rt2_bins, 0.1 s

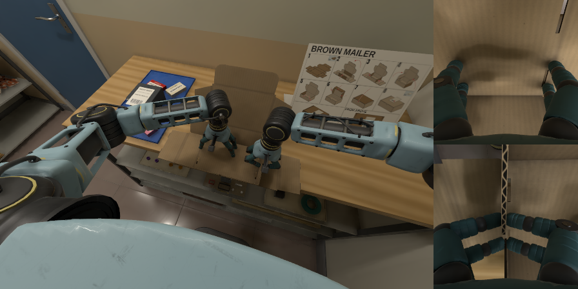R 417 -56 883, 0 0 -100, -1 100 0, 0, tips 19 -9 108, 19 6 107, -19 7 107, -19 -8 107. L 447 114 874, 1 0 -100, -1 100 0, 112, tips 19 65 131, 19 -66 131, -19 -66 131, -19 65 131. Base. Head 17 57. Camera 116 19 1425, 52 16 -84, 29 -96 0

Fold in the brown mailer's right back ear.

0 128 128 125 128 128 128 255 128 128 128 128 128 128 128 128 128 128 128 128 128 128 128 128 128 128 26 128 128 128 128 128 128 128 128 128 128 128 128 128 128 128 128 128
